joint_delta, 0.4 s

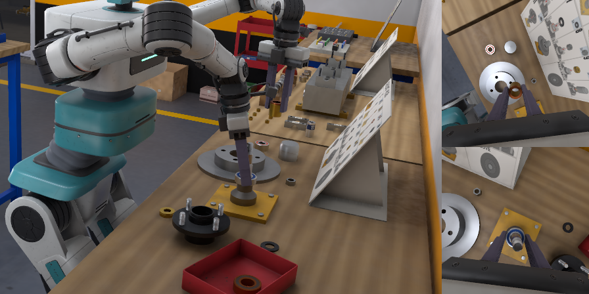R joints 115 19 -117 113 -88 61 73, 431 -36 79, 23 7 -97, 31 -95 0, 51. L joints 120 46 -106 105 -68 90 133, 432 210 193, 0 0 -100, 97 -23 0, 34. Torso joints 307. Base. Camera 733 -1310 625, -26 90 -35, 94 31 10

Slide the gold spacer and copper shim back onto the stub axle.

R499498495501495494503521 L500500500500500500500486 B500500500
